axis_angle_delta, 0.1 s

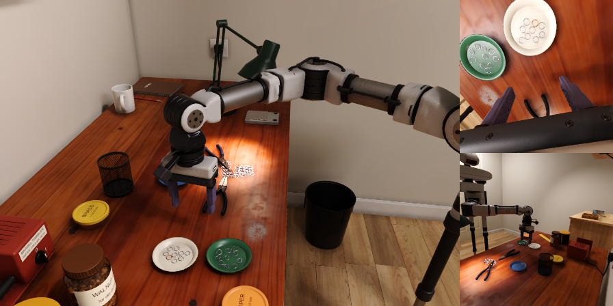R 794 57 80, -2 0 -100, 99 -15 -2, 76. Camera 611 672 596, 14 -85 -51, -99 -16 0

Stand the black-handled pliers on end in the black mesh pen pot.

position: -1.9 -5.2 -0.6; rotation: 0.00 0.00 1.00 4.0; gripper: 8.2
